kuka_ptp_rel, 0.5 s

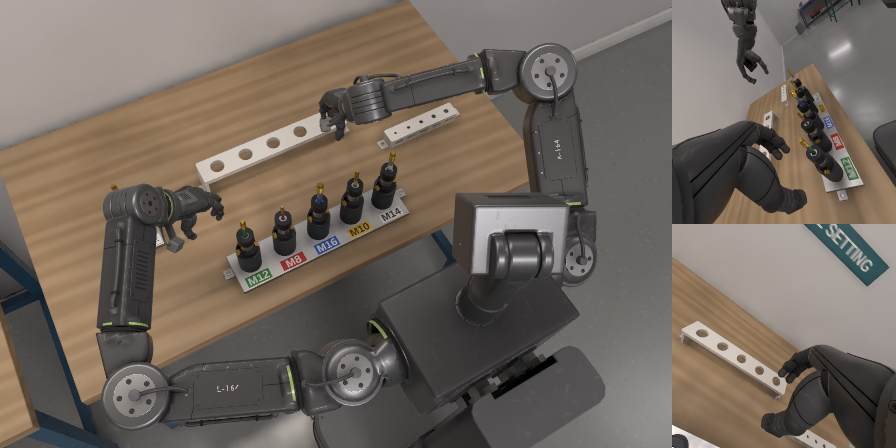R joints 126 21 -114 102 84 -68 90, 539 -20 304, 0 6 -100, 99 -12 -1, 47, tips 13 9 104, 20 69 106, 5 70 105, -9 34 55, -18 32 50. L joints 107 75 -97 101 124 -73 -44, 463 299 275, -5 -3 -100, -35 94 -1, 47, tips 13 -9 104, 20 -69 105, 5 -69 105, -8 -34 55, -18 -33 49. Torso joints 766. Base. Camera -79 367 1284, 38 -26 -89, -48 -87 5

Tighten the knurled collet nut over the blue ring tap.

R: PTP_REL {A1 0.15, A2 0.06, A3 -0.77, A4 -0.55, A5 0.18, A6 0.50, A7 -0.87}
R: GRIP(47.1)
L: PTP_REL {A1 -0.08, A2 0.53, A3 0.12, A4 0.23, A5 -0.29, A6 0.06, A7 -0.92}
L: GRIP(47.4)
